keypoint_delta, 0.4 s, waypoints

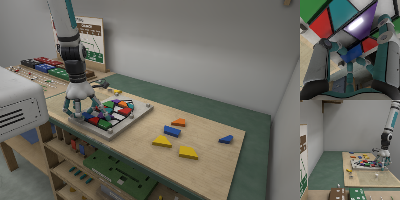R -243 398 639, 6 100 -3, -52 1 -85, 34, tips 0 -25 133, 97 -32 141, 15 20 133, -15 20 134, -97 -32 141. Base. Camera 438, 2 44 90, 100 -5 0

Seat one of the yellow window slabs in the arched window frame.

R500489500502500506494500493t500496500i511497492m502503500r498503499l488497492 B500500500
